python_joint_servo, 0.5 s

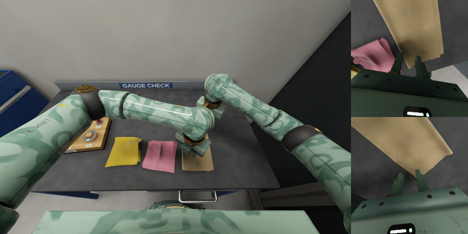R joints 61 28 -58 99 107 -132 -40, 484 -146 885, 0 0 -100, 57 82 0, 32. L joints 84 3 -97 105 108 -104 101, 333 -57 883, 0 0 -100, -59 -81 0, 32. Torso joints 315. Base. Head 0 52. Camera 150 0 1344, 62 0 -79, 0 -100 0
right.servo_j([1.059, 0.497, -1.008, 1.721, 1.872, -2.307, -0.700])
right.gripper.move(0.032)
left.servo_j([1.474, 0.048, -1.695, 1.835, 1.878, -1.822, 1.756])
left.gripper.move(0.032)
torso.move(0.315)
base.move(0.000, 0.000, 0.000)
head.move(-0.001, 0.906)

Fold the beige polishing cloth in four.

right.servo_j([1.072, 0.581, -1.062, 1.829, 1.900, -2.258, -0.366])
right.gripper.move(0.037)
left.servo_j([1.451, 0.114, -1.649, 1.819, 1.883, -1.855, 1.387])
left.gripper.move(0.035)
